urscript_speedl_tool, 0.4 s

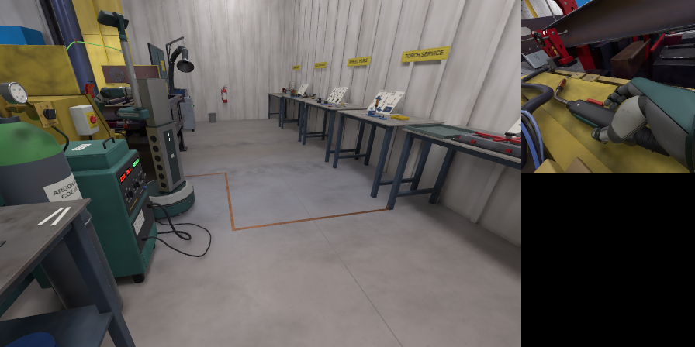R -1827 521 2145, -69 59 -42, -47 7 88, 51, tips 15 14 124, 21 79 125, 4 80 125. Base. Camera 1296, 0 41 91, 100 0 0

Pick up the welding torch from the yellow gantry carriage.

speedl(in_tool([-0.006, -0.004, 0.005, 0.03, -0.08, 0.01]), a=5)
rq_move(132)
set_thumb([0.000, 0.004, 0.000])
set_index([0.003, -0.003, 0.000])
set_middle([0.000, 0.002, 0.000])
set_base([0.000, 0.000, 0.000])
